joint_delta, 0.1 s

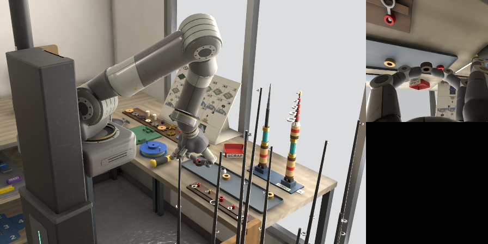R joints 64 52 49 141 -148 29 0, 491 -48 55, 44 14 -89, -17 98 7, 21, tips 0 -24 158, 30 111 168, 0 20 160, -30 113 167. Torso joints 794. Base. Camera -603 -1043 856, 65 65 -39, 71 -70 1

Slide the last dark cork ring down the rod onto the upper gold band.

R506405514498605405494485t500505498i500496502m500492496r500493504 B500500500
